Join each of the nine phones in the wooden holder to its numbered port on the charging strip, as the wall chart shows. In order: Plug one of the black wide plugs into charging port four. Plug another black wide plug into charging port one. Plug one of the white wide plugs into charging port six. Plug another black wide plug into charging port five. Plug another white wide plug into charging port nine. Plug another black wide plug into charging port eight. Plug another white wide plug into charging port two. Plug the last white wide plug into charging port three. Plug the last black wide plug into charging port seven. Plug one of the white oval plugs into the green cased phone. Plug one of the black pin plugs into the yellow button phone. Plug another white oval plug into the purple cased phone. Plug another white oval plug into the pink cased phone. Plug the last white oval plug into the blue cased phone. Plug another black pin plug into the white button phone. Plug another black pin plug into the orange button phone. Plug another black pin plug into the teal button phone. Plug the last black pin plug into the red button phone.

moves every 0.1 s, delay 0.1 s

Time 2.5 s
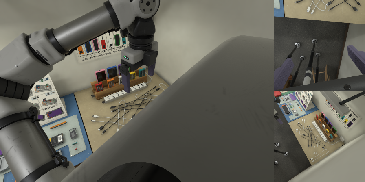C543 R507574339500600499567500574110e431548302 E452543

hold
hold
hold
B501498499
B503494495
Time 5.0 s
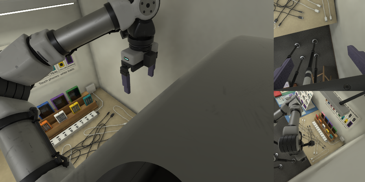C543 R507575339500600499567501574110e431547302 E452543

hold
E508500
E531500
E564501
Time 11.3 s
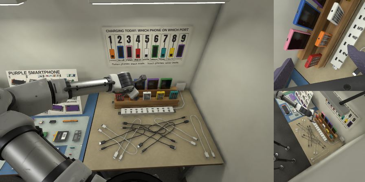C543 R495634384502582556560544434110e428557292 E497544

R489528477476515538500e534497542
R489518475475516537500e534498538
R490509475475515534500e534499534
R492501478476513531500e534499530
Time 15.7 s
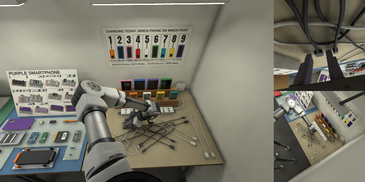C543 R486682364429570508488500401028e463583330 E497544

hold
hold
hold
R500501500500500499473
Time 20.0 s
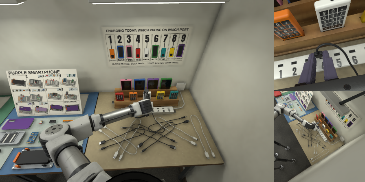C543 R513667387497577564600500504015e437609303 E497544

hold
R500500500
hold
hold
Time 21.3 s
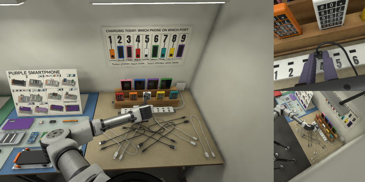C543 R513670387498571571600499504015e437613301 E497544

R500505500
R500505500
R499506500
R499507500
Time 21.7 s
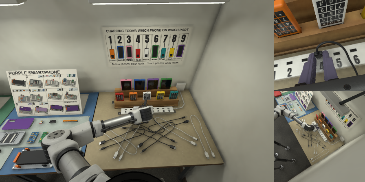C543 R513671387498570571600499504015e438614301 E497544

R499508500
R499509501
R499510501
R499509500
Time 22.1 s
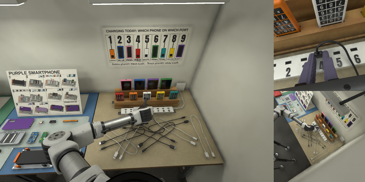C543 R513673387498570571600499504015e438615300 E497544

hold
hold
R500501501500500500500
hold
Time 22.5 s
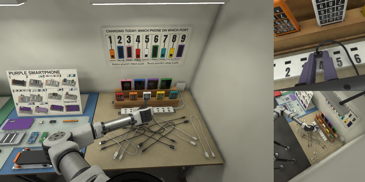C543 R513673387498569572600499504015e438615300 E497544

hold
hold
R500500500
hold
hold
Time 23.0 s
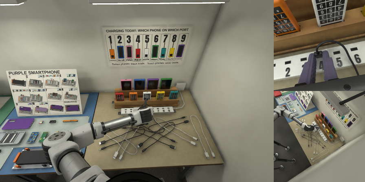C543 R513673387498569572600499504015e438615300 E497544

hold
R500500500500500500514
R500503500499500500511
R499506500498500500500
hold
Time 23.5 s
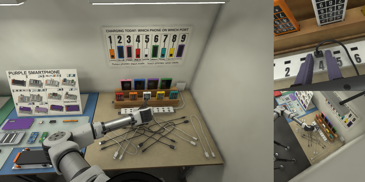C543 R513674387498570571600499504029e438616300 E497544

R499503500
hold
hold
R500502500
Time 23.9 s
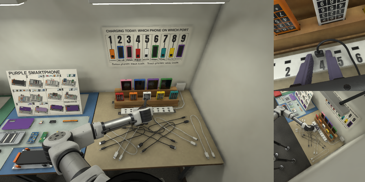C543 R513674387498570571600499504026e438615300 E497544

hold
R500501500
R500500500
R500498498
R500494495499500500504
R499488490
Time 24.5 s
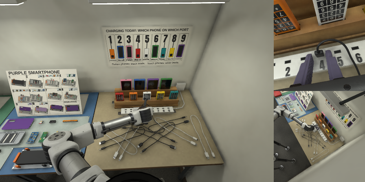C543 R513673386498571571600499504026e437615299 E497544

R498482485498502501507
R495473480494505501500e484472495
R491465477489509500509
R485458476483513501500
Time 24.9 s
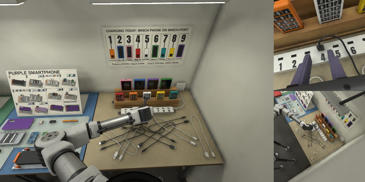C543 R511664379500575566600500499040e431605297 E497544

R480455476479516503506
R477457475476519505500
R475462473474521506500
R473471472473522508500
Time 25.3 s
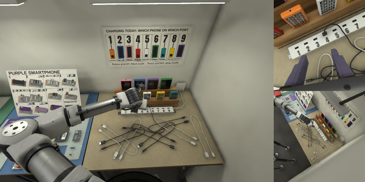C543 R502647368509592539597502475048e425580292 E497544

R471480472473522510500
R468488471473522513500
R466494471474523516505
R465503471476523518500e512479514
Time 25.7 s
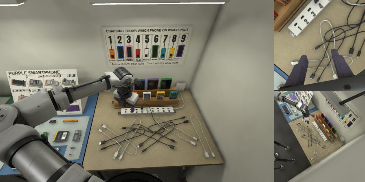C543 R491639358502600505586501449048e426570293 E497544

R463512472478521519500e512483514
R461523473480520520500
R460533474483519520505
R462540475485518520505
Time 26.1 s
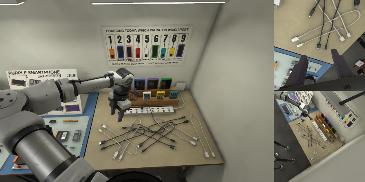C543 R474645344469592476562500422052e431564299 E497544

R463542477488518520497
R469542481491515518500e510514517
R475541485493512514500e511517517
R484536491496508509507
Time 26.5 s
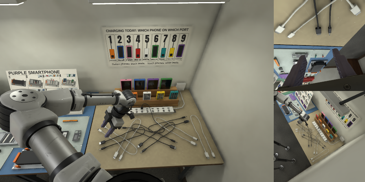C543 R460663335441576472543500409051e435571306 E497544

R492530495498504505500
R497522498
R499515499
R500507500
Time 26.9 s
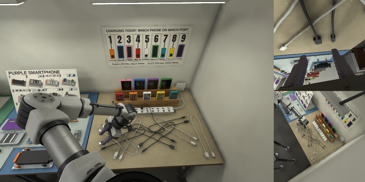C543 R456674333434570473537500407050e436576309 E497544

hold
hold
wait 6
R500501500500501500477
R500502499
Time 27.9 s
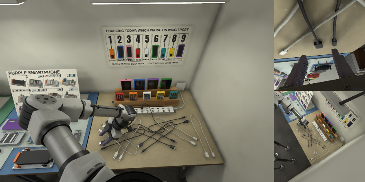C543 R456675333434571474537500407050e436578309 E497544

R501503499500501500500
R501504499500501500500
R501505499500502500500
R500505499500501500500
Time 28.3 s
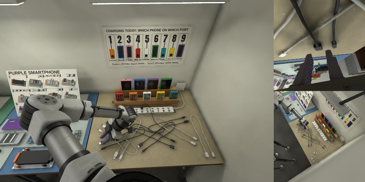C543 R456677332434571475535500406027e436579309 E497544

R500505500
R500506500
R500506500
R500506500
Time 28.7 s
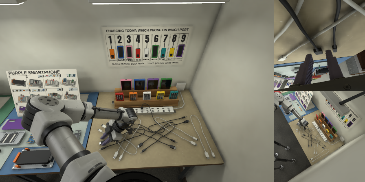C543 R457679332434571475535500406027e437580309 E497544

R500505500
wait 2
R500501500500500500473
R500500500
hold
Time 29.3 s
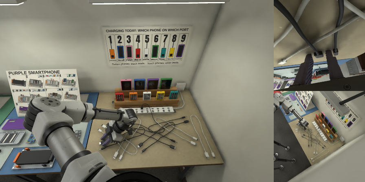C543 R457681332434570475535500406027e437581310 E497544

hold
hold
hold
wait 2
R500496500
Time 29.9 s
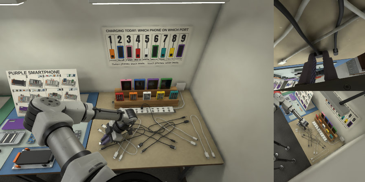C543 R457681332434571475535500406015e437581310 E497544

R500491500
R501482501501499499500e497485497
R503474503501497496500e495478493
R507465508503492491500
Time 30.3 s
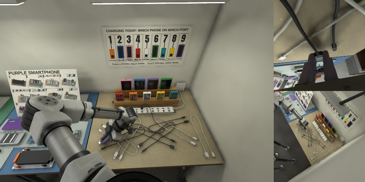C543 R457676333435572475536500407015e436576308 E497544

R511459512506488487500
R515454518510483482500
R519455522513479478500
R520462526517477477500e480492466
